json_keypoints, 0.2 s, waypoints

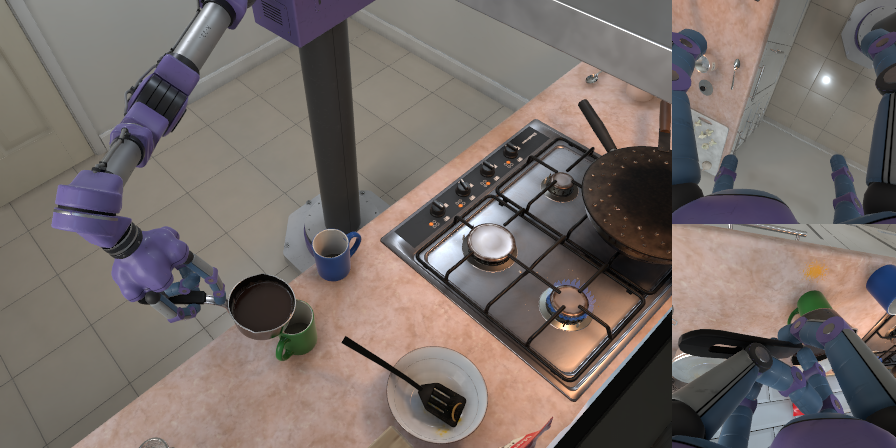R 522 -797 204, 28 22 -93, 57 74 35, 0, tips 0 33 116, 10 -5 173, 0 38 187, -10 -5 173. L 344 358 420, 28 -10 -95, -44 -90 -3, 195, tips 0 110 179, 110 0 179, 0 -110 179, -110 0 179. Camera 1105 -930 1061, -48 39 -79, 70 71 -8
{"right": {"points": [488.2, -823.9, 315.7, 516.3, -804.5, 200.2, 527.7, -789.6, 207.2], "thumb": [0.0, 33.1, 116.1], "index": [9.6, -5.4, 172.9], "middle": [0.0, 37.8, 186.7], "ring": [-9.6, -5.1, 173.1]}, "left": {"points": [310.4, 369.9, 534.7, 297.1, 260.9, 416.6, 391.7, 454.3, 423.9], "thumb": [0.0, 109.8, 178.8], "index": [109.9, 0.0, 178.8], "middle": [0.0, -109.9, 178.8], "ring": [-109.9, 0.0, 178.8]}}

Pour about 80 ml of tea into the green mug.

{"right": {"points": [486.4, -825.3, 316.9, 515.9, -804.3, 202.0, 527.3, -789.6, 209.4], "thumb": [0.0, 30.9, 119.7], "index": [-0.5, 0.4, 166.0], "middle": [0.0, 35.6, 186.2], "ring": [-1.6, 0.9, 167.7]}, "left": {"points": [310.3, 370.1, 534.7, 297.0, 261.1, 416.6, 391.6, 454.6, 423.9]}}
